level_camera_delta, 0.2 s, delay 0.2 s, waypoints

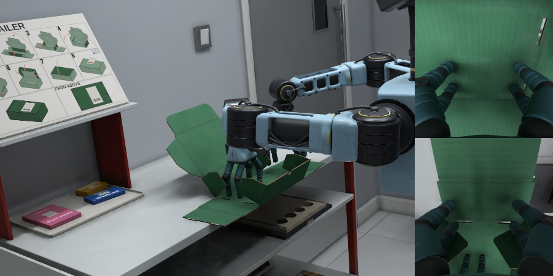R 180 527 1652, -4 100 3, 78 5 -62, 78, tips 19 -46 131, 19 47 131, -19 48 131, -19 -48 131. L 47 545 1523, 0 100 0, -62 0 -79, 81, tips 19 48 131, 19 -49 131, -19 -49 131, -19 48 131. Base. Camera 1412, -3 25 97, 99 11 0

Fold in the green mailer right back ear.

R511442512498500496482t500507491i500492491m500491489r500511489 L501511500499501500503t501499501i500495500m500499500r500500501 B500500500
